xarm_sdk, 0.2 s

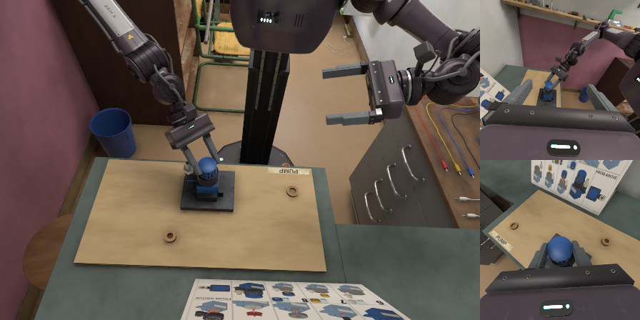R 480 -153 150, 51 51 -69, 71 -71 0, 48. L 447 96 393, -1 -96 -29, -99 -2 10, 110. Base. Camera 911 -61 783, -59 -1 -81, -10 99 6
right.set_servo_cartesian([479.8, -152.8, 150.4, 179.7, -46.1, 45.3])
right.set_gripper_position(370)
left.set_servo_cartesian([446.7, 96.2, 392.6, 160.5, -72.1, -70.2])
left.set_gripper_position(850)
base.move(0.0, 0.0, 0.0)

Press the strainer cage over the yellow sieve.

right.set_servo_cartesian([479.9, -152.9, 153.4, 179.8, -45.1, 45.3])
right.set_gripper_position(301)
left.set_servo_cartesian([447.7, 96.1, 392.9, 160.4, -72.0, -70.2])
base.move(0.1, 0.1, 0.0)
